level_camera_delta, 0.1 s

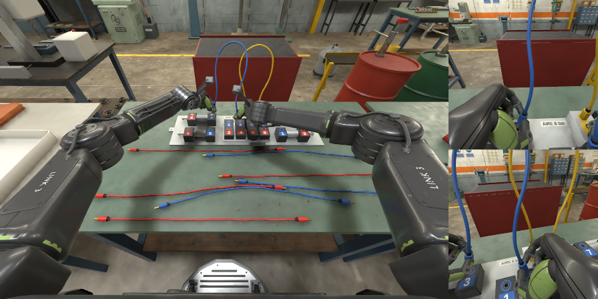R 56 450 595, -51 77 37, 51 -8 86, 3, tips 18 33 107, 19 58 108, 6 45 63, -11 43 55, -22 42 51. L -44 448 639, 56 80 21, 26 7 -96, 3, tips 18 -33 107, 18 -58 108, 7 -45 63, -10 -43 55, -22 -42 50. Base. Head 0 49. Camera 526, 0 75 66, 100 0 0

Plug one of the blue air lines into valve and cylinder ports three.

R503502498500500500497t500508496i501492495m500500500r500500500l501500500 L500502501500500500497t501491495i501508496m500500499r500500500l501500500 B500500500
